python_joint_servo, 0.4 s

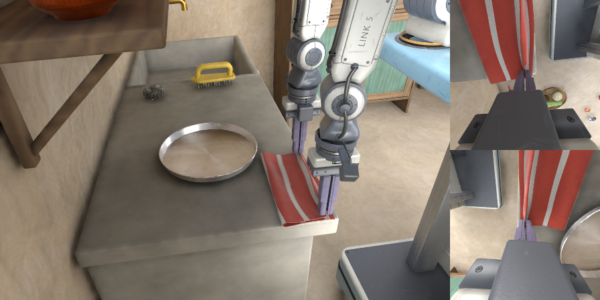R joints -11 45 131 -1 4 -77, 589 -127 23, 0 0 -100, 100 -3 0, 2. L joints -17 45 127 0 7 -74, 598 88 23, 0 0 -100, -100 3 0, 2. Torso joints 745. Camera 828 560 511, -7 -82 -56, -99 12 -6
right.servo_j([-0.187, 0.780, 2.285, -0.011, 0.076, -1.346])
right.gripper.move(0.002)
left.servo_j([-0.297, 0.793, 2.219, -0.007, 0.127, -1.293])
left.gripper.move(0.002)
torso.move(0.745)

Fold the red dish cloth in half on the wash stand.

right.servo_j([-0.188, 0.781, 2.285, -0.010, 0.075, -1.347])
right.gripper.move(0.017)
left.servo_j([-0.296, 0.795, 2.212, 0.007, 0.140, -1.308])
left.gripper.move(0.017)
